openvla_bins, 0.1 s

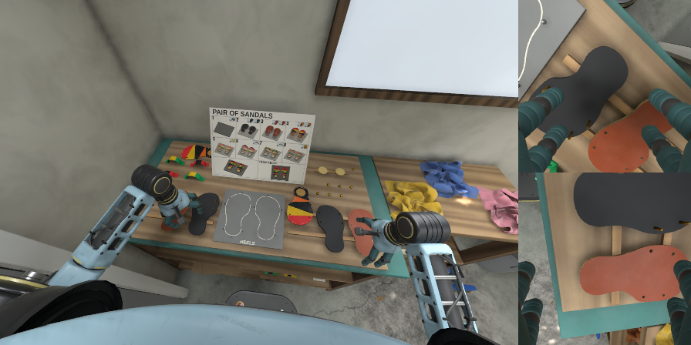R 347 217 590, 2 46 89, 11 -88 45, 112, tips 19 -66 131, 19 66 131, -19 66 131, -19 -66 131. L -252 144 642, 6 56 82, -82 49 -28, 71, tips 19 45 132, 19 -42 132, -19 -42 132, -19 42 132. Base. Head 6 53. Camera 1565, 0 -60 -80

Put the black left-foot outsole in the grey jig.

128 128 128 128 128 128 255 128 128 128 128 128 128 128 128 128 128 128 128 131 128 131 127 141 150 182 128 128 128 128 128 128 128 128 128 128 128 128 128 128 128 128 128
